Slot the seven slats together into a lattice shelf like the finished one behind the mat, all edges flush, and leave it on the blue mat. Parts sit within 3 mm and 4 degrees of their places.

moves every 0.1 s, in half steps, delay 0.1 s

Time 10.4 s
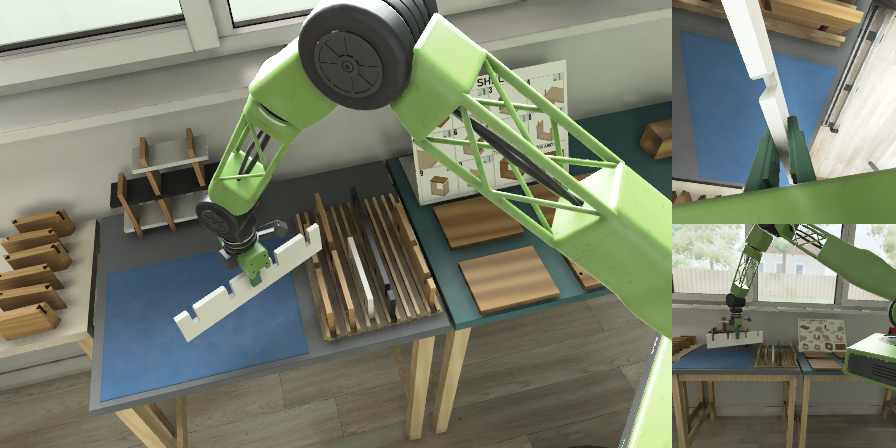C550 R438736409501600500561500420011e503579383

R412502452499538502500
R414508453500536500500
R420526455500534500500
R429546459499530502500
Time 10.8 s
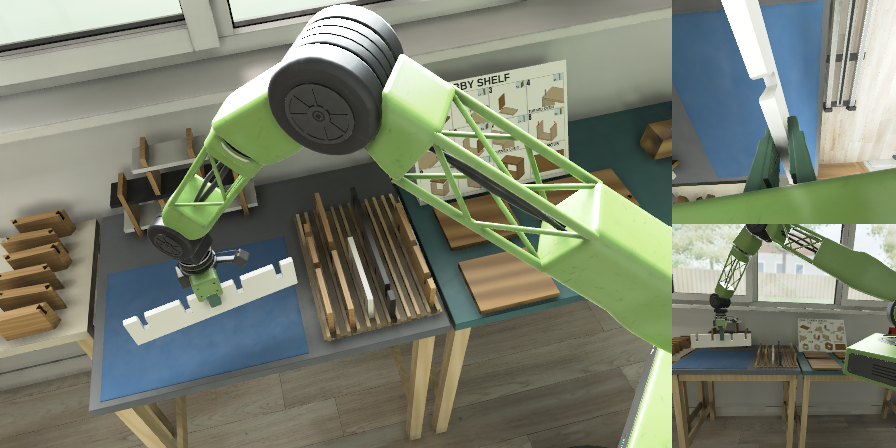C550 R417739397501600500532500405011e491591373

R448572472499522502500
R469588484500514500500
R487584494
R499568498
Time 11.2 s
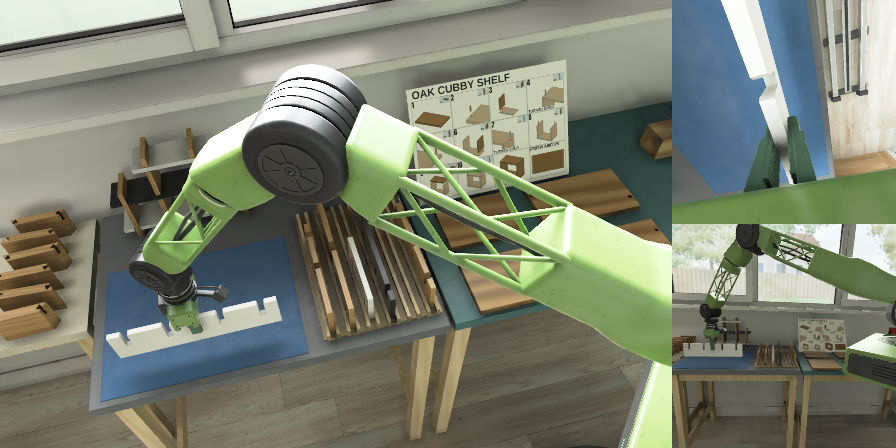C550 R409757393501600500521500402011e482606371

R502546501
R500534500
R500520500
R500510500
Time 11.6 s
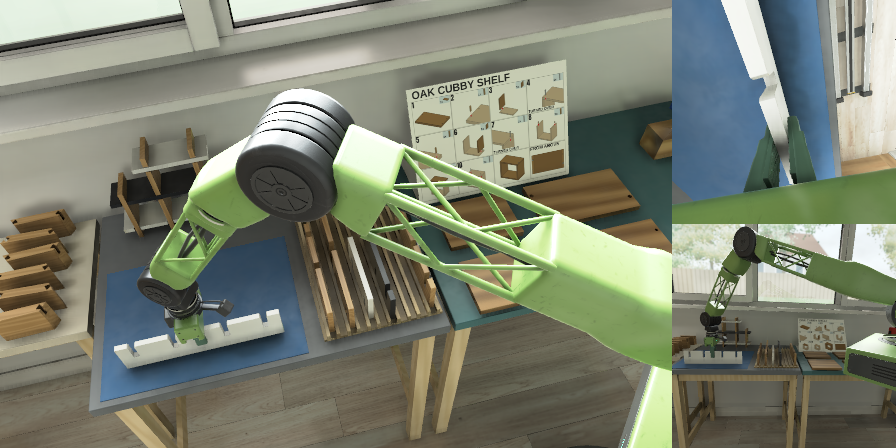C550 R409765393500600500521500402012e480612372

hold
hold
R500502500500500500524
hold
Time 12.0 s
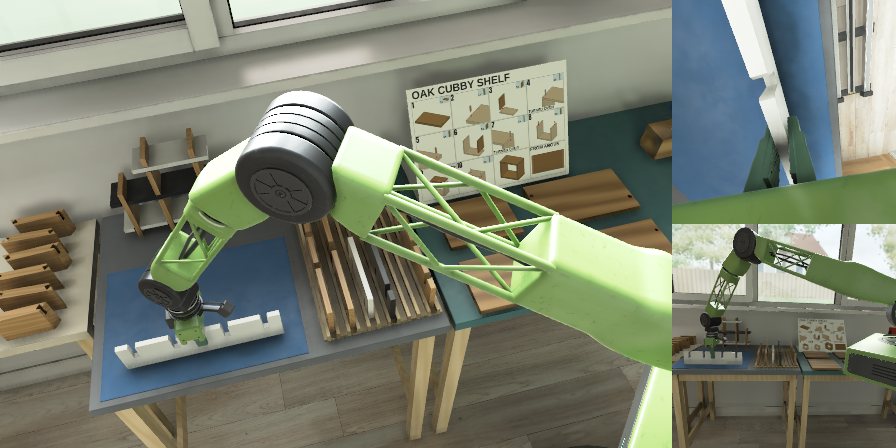C550 R409765393500600500521500402015e480613372

hold
hold
R502498501
R502484501
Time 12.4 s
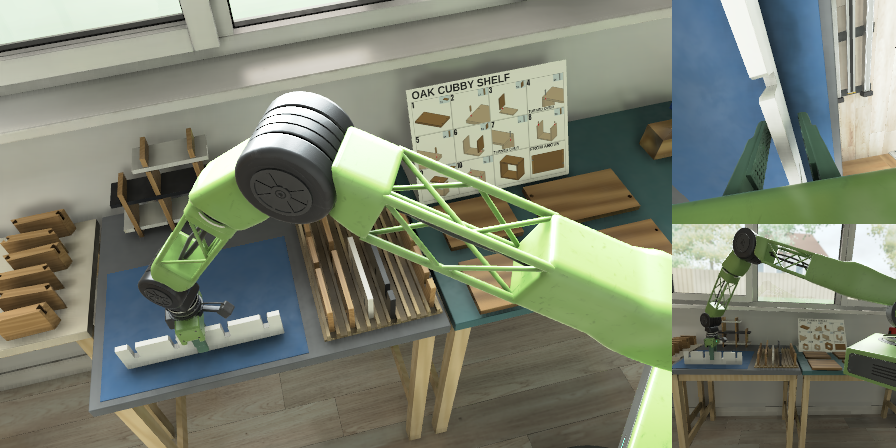C550 R410765393500600500521500402036e480613372

R500464500
R500436500
R504416501500498500500
R518410510500492500500
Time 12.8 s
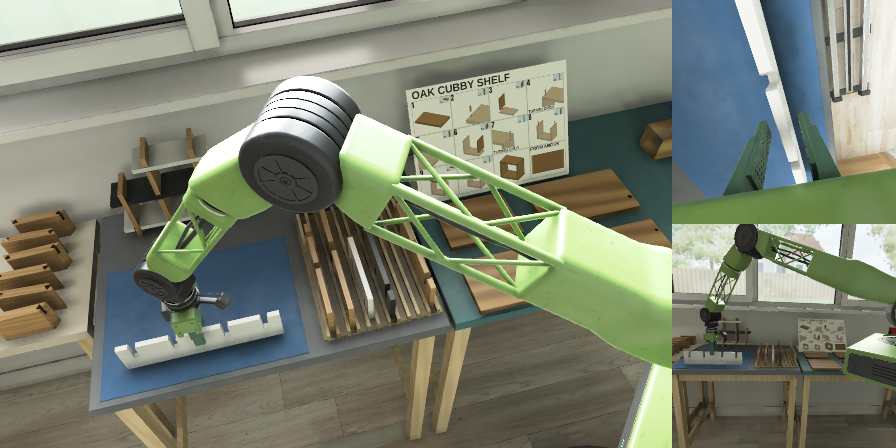C550 R410755393500600500521500402036e482607371

R536424519500486500500
R559454533500478500500
R577478542500470500500
R589492550500466500500
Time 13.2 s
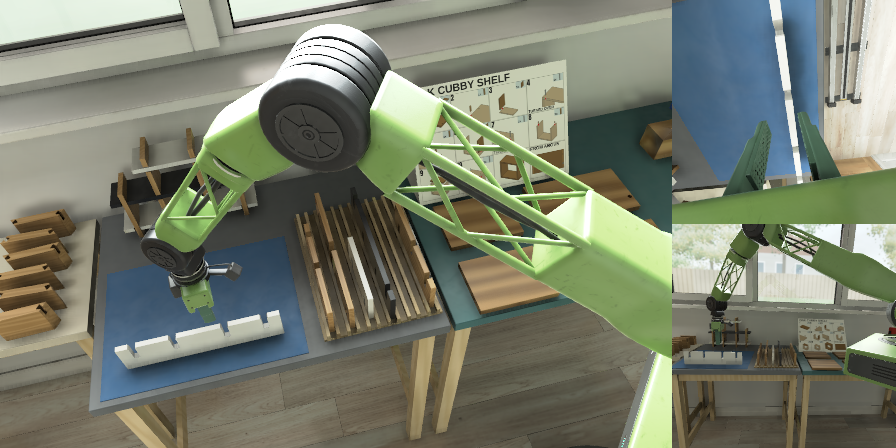C550 R422741400500600500537500407036e493590375

R593498551500464500500
R594500550501464498500
R594502550501464498500
R591500551500462500500
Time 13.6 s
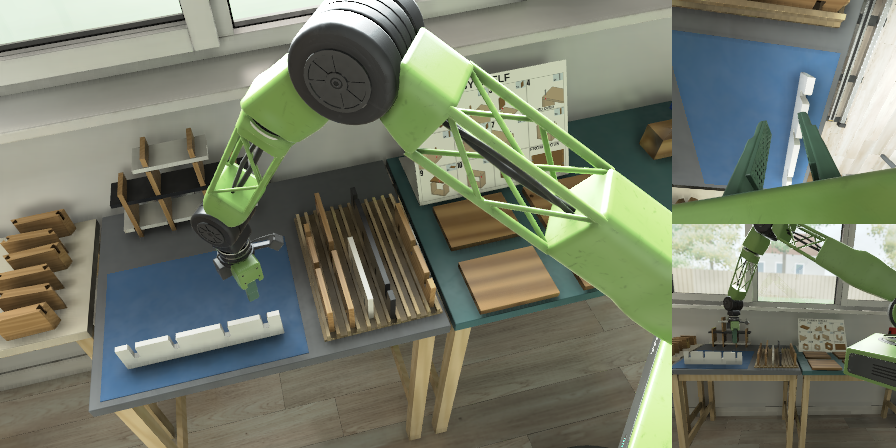C550 R442741411500600500561501421036e502582384

R593498551500462500500
R593500551501464498500
R594500550499464498500
R593500551499464498500
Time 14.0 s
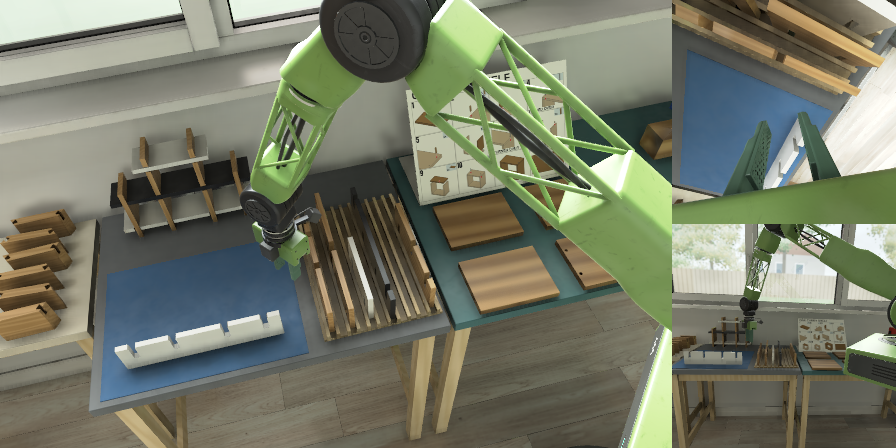C550 R463741422500600500581500441036e511576395

R593500551500464500500
R593500551500464500500
R593500551501462498500
R593500551501462498500
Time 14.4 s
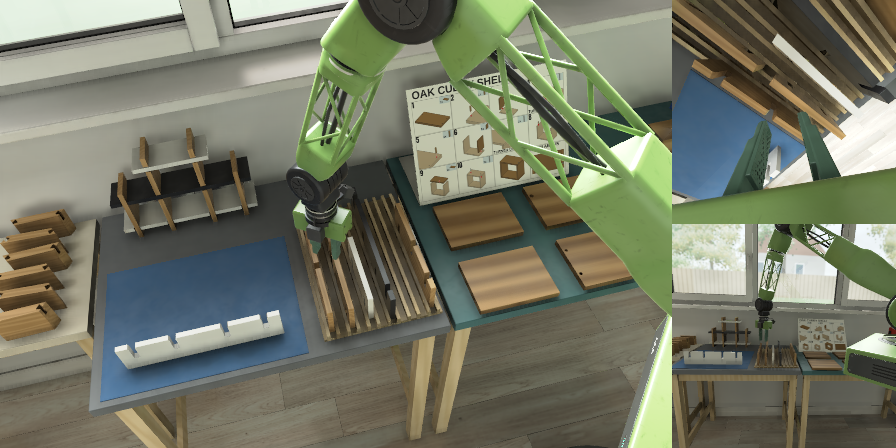C550 R483741433500600500594500466036e522572406

R594500550500464500500
R594500550500464500500
R593500551501464498500
R593498551501464498500
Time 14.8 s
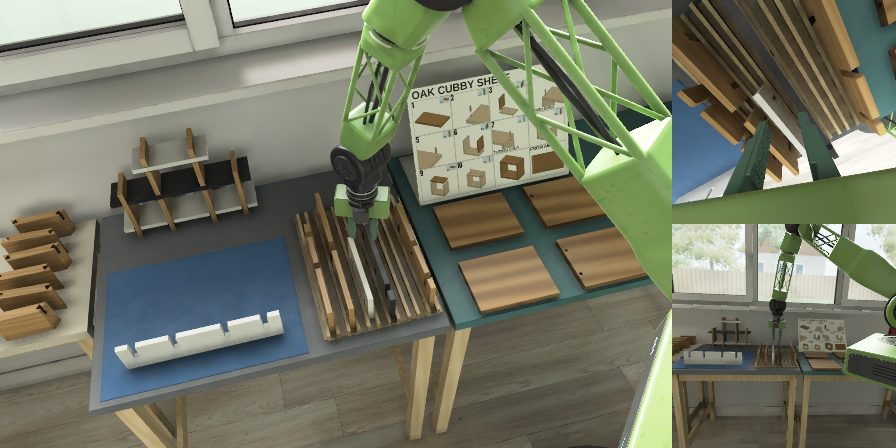C550 R504741444500600500600500494036e534569417

R592500549500464500500
R583508544500466500500
R570516538501472498500
R544526526501482498500
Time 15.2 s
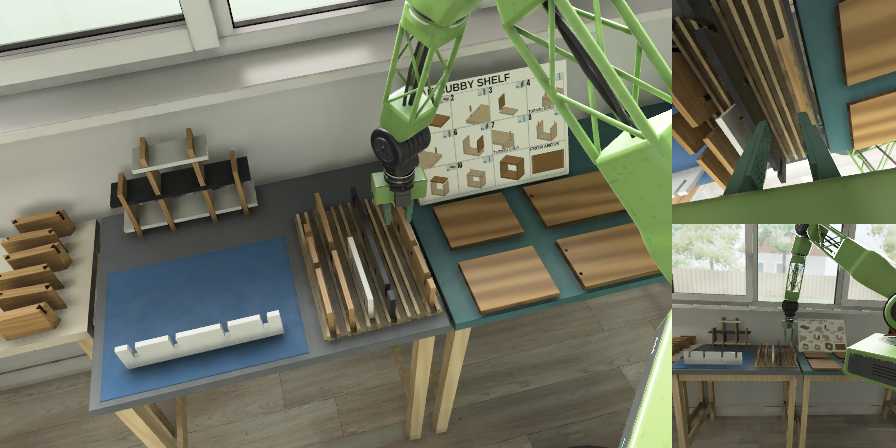C550 R522742454500600500598500518036e545569427

R521530513500492500500
R507524504
R502510501
R501502498
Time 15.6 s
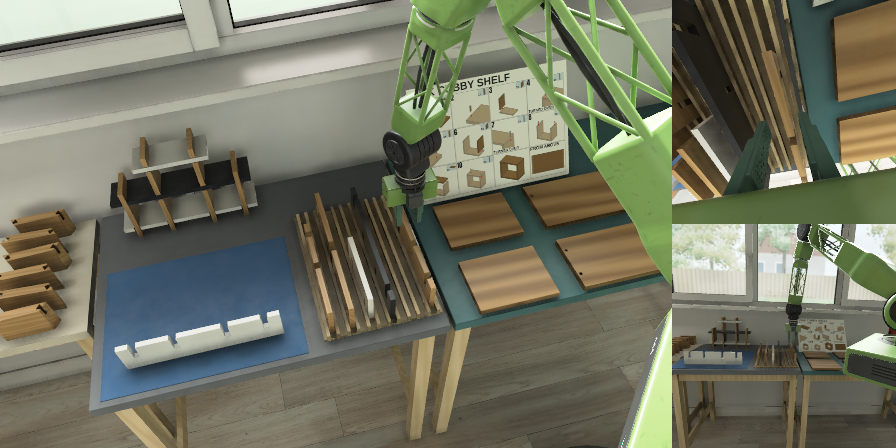C550 R525747456500600500598500522036e545572431

R500502500
hold
R500500500
R500502500500498500500
R500514500
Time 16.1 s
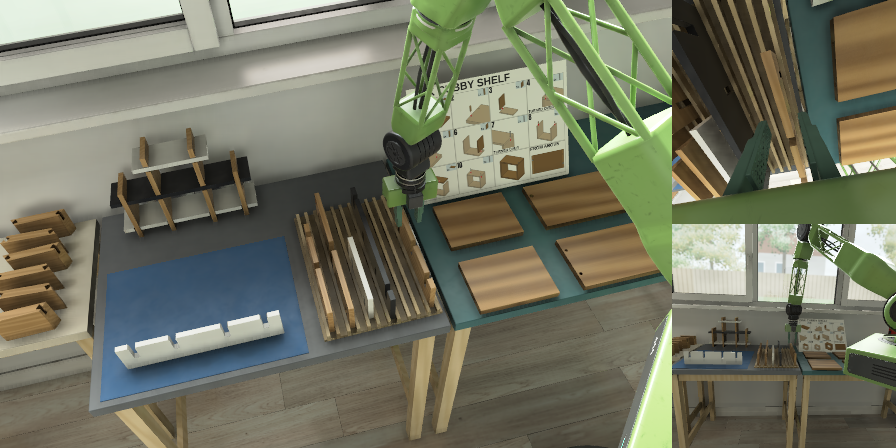C550 R525747456500600500598500522036e545573432

R500530500
R500550500
R499560502
R501556502
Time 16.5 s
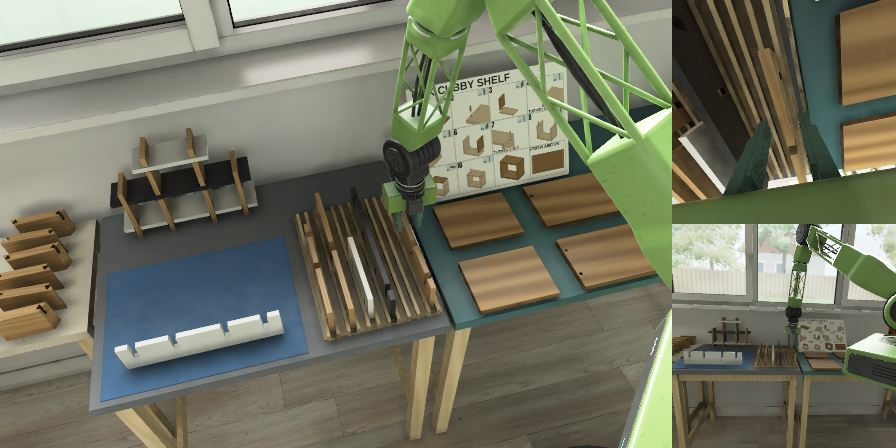C550 R525755456500600500597500523036e542581436

R500542500
R501524498
R500510500500500500464
hold
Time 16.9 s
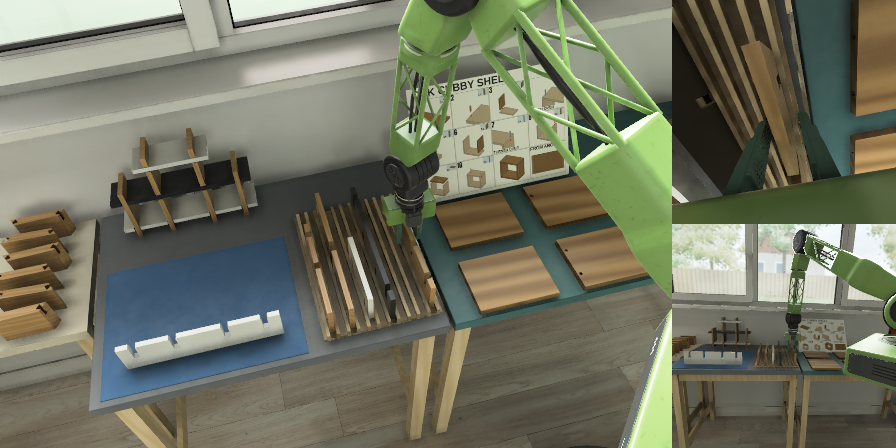C550 R525763456500600500597500523036e539587439

R500502500
hold
R500500500
hold
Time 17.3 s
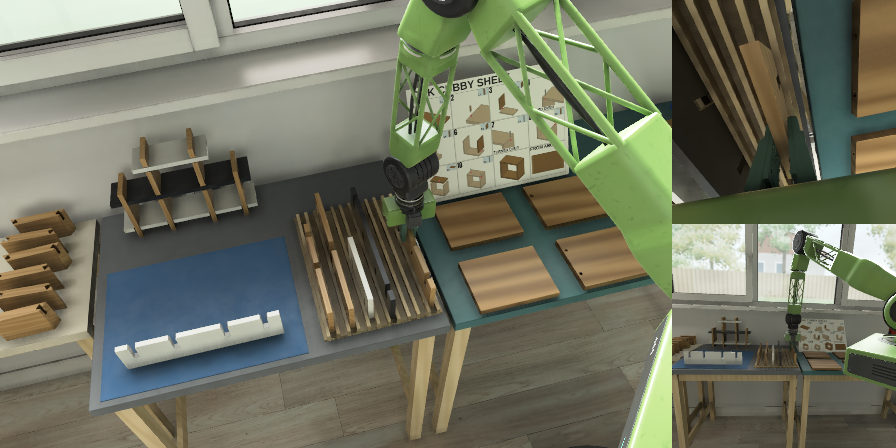C550 R525764456500600500597500523012e539587439

R500496500
R500482500
R500464500
R500434500
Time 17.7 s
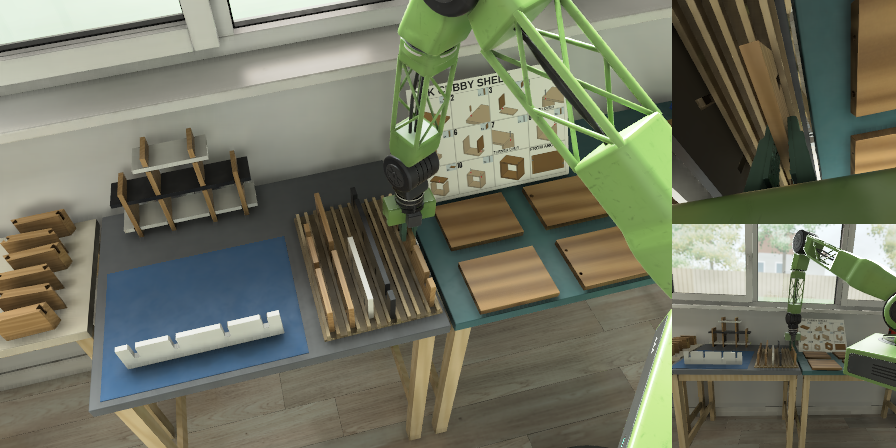C550 R525762456500600500597500523011e540586438

R498410499
R495398496500496500500
R483404493500488500500
R461428484498472499500
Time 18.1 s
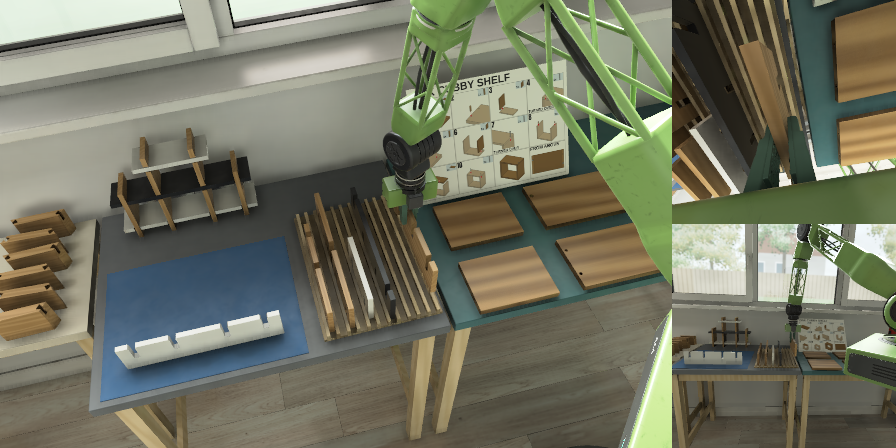C550 R525745456500600500597500524011e546571430

R437456472498458499500
R414482465500444500500
R403494460500434500500
R398500458500432500500
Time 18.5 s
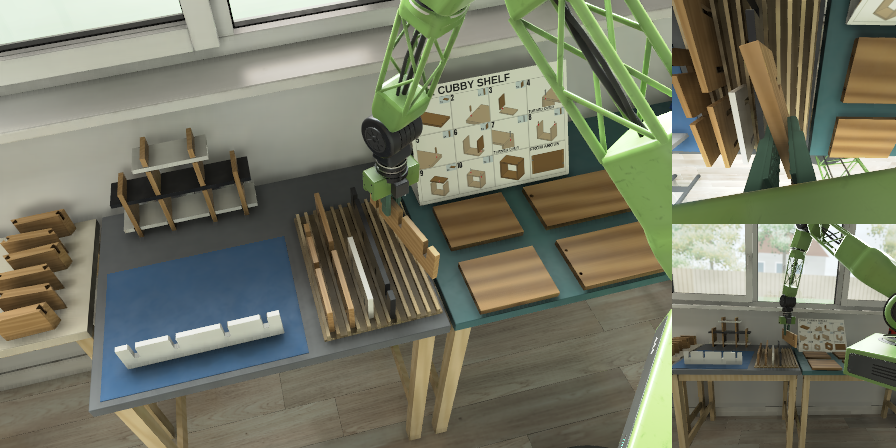C550 R512734450500600500585500552011e543563419

R398502456500432500500
R398502456500430500500
R398500458500430500500
R398500458499432502500
